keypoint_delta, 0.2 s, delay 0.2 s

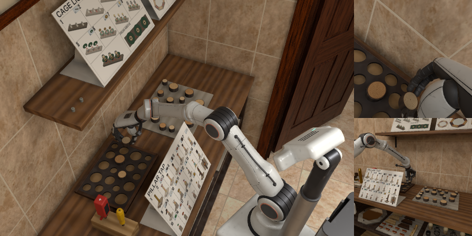R -244 1435 1157, -2 100 1, -94 -2 34, 40, tips 21 35 177, 33 96 178, 9 96 178, -15 61 80, -31 59 72. Base. Camera 1523, 1 74 67, 100 -1 0

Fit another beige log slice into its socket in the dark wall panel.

R483517485484500506511500496t501512497i499494499m500494498r500500500l501500500 B500500500
